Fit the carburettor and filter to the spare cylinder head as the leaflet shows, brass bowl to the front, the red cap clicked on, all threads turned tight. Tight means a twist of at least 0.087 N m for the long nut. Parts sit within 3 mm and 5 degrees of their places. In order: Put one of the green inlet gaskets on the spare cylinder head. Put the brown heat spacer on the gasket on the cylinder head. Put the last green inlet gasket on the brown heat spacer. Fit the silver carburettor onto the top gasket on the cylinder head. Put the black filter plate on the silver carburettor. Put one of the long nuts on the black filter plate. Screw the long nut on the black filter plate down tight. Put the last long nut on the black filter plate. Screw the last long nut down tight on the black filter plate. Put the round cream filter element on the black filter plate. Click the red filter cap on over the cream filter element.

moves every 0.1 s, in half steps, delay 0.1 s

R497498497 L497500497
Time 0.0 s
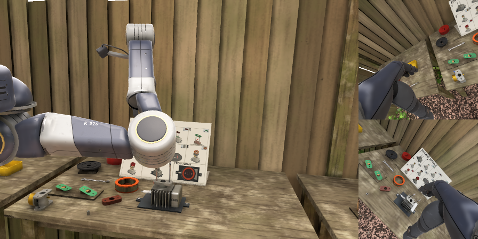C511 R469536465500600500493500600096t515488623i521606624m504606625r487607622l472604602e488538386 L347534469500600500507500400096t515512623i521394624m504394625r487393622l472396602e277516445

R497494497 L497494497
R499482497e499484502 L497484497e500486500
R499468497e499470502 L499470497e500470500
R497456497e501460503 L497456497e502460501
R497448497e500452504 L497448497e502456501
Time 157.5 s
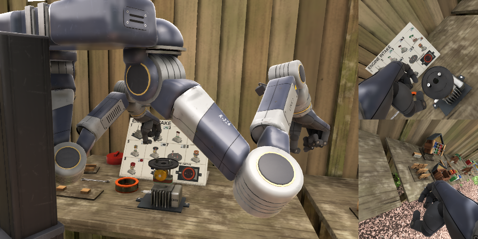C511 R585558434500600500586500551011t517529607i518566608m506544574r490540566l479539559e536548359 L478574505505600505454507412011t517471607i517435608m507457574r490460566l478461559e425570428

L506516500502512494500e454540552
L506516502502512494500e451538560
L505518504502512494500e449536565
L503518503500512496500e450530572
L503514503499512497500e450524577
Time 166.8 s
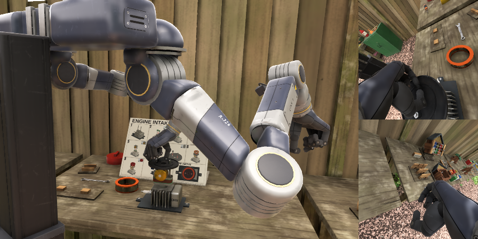C511 R585558434500600500586500551011t517529607i518566608m506544574r490540566l479539559e536548359 L481594510499600500596500527008t519471607i518440608m507455563r490459557l478459552e440520533

Lt499500499m500500506
Lm500500506l501502504
Lm500500505r500500502
L497496501500488500500m500501505r500500502l501501503e495496502
L497490501500470500500r500500502
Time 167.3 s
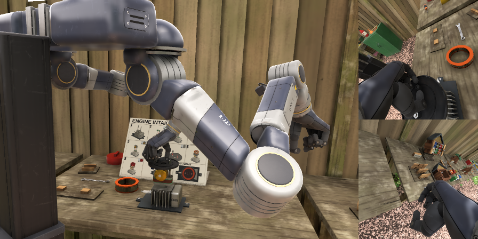C511 R585558434500600500586500551011t517529607i518566608m506544574r490540566l479539559e536548359 L481594510499600500596501528010t518471606i517435608m507456572r490460563l479461557e440520533

L497488501500442500500r500500502l500500502e469508513
L498492499501414498500r500500502e450510520
L500494500501402498500l500500502e434516522
L499496502498398499500
L499498502498396499500e412522517
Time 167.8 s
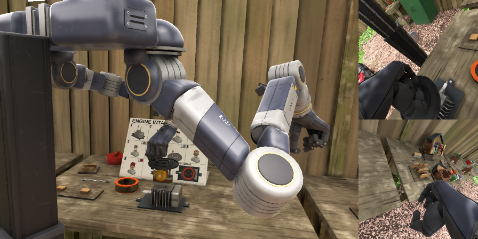C511 R585558434500600500586500551011t517529607i518566608m506544574r490540566l479539559e536548359 L482592510500600500554500584010t518471606i517435608m507457574r490460566l478461559e429522537

L497500501500398500500
L497500501500398500500e402512507
L497498501501398498500
L497498501500398500500e405500495
L497500501500398500500
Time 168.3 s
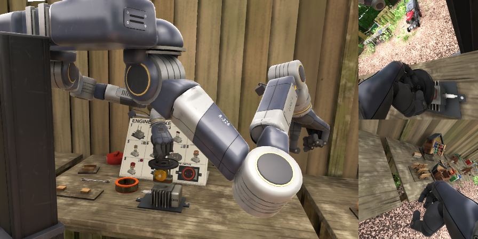C511 R585558434500600500586500551011t517529607i518566608m506544574r490540566l479539559e536548359 L482592511500600500459500591010t518471606i517435608m507457574r490460566l478461560e402527540

L497500501501410498500e431478493
L497498501501426498500e461454501
L497498501500434500500e482440506
L498500499498438499500e490460502
L497500497498440499500e477516493
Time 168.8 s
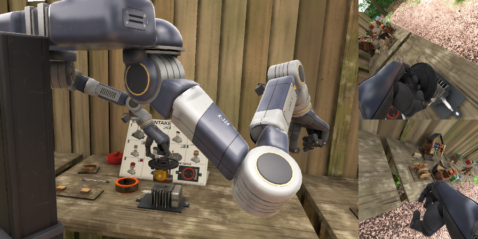C511 R585558434500600500586500551011t517529607i518566608m506544574r490540566l479539559e536548359 L482592511499600501407499537010t518471606i517435608m507457574r490460566l478461560e387517540

L496500498500442500500e472560484
L497498501500440500500
L497500501500426500500
L497498503503412499500
L498498504503404499500
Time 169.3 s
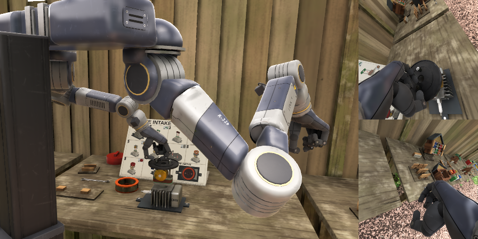C511 R585558434500600500586500551011t517529607i518566608m506544574r490540566l479539559e536548359 L481592511500600499406500466010t518471606i517435608m507457574r490460566l478461560e383538533

L499498502502398501500e574596468
L496502498502396501500e601572475
L496506498502396501500e609560472
L494510498501416503500
L495512496501442503500
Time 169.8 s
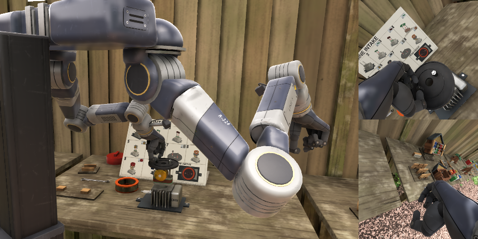C511 R585558434500600500586500551011t517529607i518566608m506544574r490540566l479539559e536548359 L481592511501600500465500406010t518471606i517435608m507457574r490460566l478461560e402556525

L494510498501468503500
hold
L496500500500498500500
hold
Lt500498500i500502499
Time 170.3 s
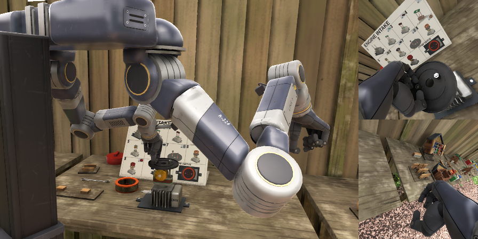C511 R585558434500600500586500551011t517529607i518566608m506544574r490540566l479539559e536547359 L481594511500600500485500401010t518471606i517435608m507457574r490460566l478461560e410561521

Lt500495500i501505500
hold
Li501505500
Li501505500
Lt500499500i500505500
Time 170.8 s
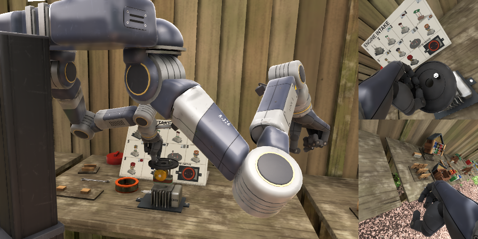C511 R585558434500600500586500551011t517529607i518566608m506544574r490540566l479539559e536548359 L481594511500600500485500401002t518466606i519441608m507457574r490460566l478461560e410561521

Lt500498500i500505500
Lt500501500i500501499
Lt500496497i501505496m500500498r500500498l501499498
Lt501491495i502509494m500500497r500500497
L496500498500502500500t501489494i502511493m500500497l501500497
L498498499500532500500m500500497r500500497l501500497e472480521
L500498500500572500500t501489494i502512493m500500497r500500497
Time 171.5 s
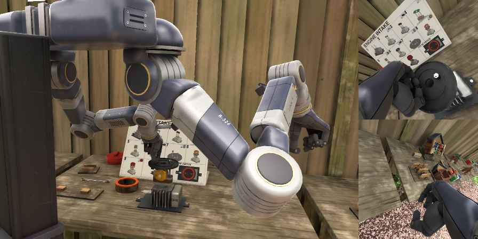C511 R585558434500600500586500551011t517529607i518566608m506544574r490540566l479539559e536548359 L481594511500600500484500401000t518465605i519444607m507457572r490459563l479460558e410561521

L500498500500594500500m500500497l500500498e407436546
L500500500498602499500m500500497r500500497l500500498
L501500498498602499500e415406538
L502500496498600499500m500500497r500499497l500499498
L500500494498590499500e472388536
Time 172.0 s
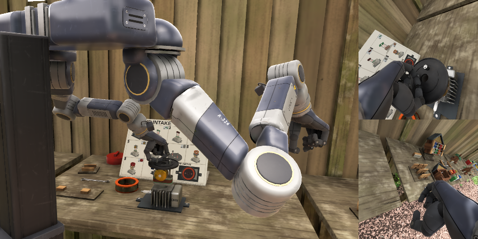C511 R585558434500600500586500551011t517529607i518566608m506544574r490540566l479539559e536548359 L481594512499600500411500455000t518464605i522444608m507457567r490460559l479460554e385536534

L500500494498574499500t502489495m500500497r500499498l500499498
L499500493500566500500
L498500495500560500500
L497500497500552500500m500499499r500499499l500499499
L499500497500546500500
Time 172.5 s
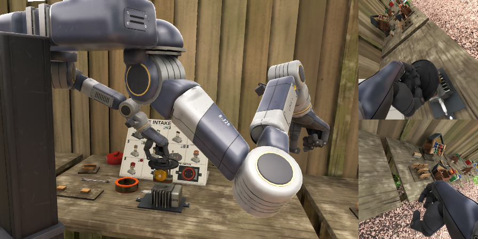C511 R585558434500600500586500551011t517529607i518566608m506544574r490540566l479539559e536548359 L482594511499600500402499521000t517464605i522444608m507456564r490459557l478459552e390509541

L499500497500546500500
L499500497500552500500
L500500496500568500500
L498500495500582500500
L498500495500590500500e559534503
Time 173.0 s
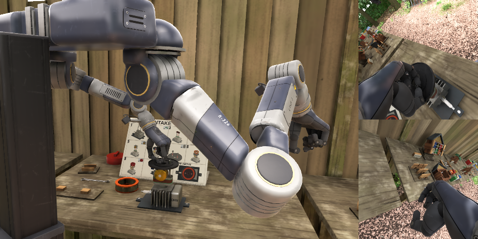C511 R585558434500600500586500551011t517529607i518566608m506544574r490540566l479539559e536548359 L482594511499600500427500568000t517464606i522444608m507456563r490458556l478458551e394521540

L498500495501598498500
L496500494501602498500e597506502
L496500494500602500500
L495500496502602501500t504489494i500512492m500499500r499499499e606490490
L495500496503602499500
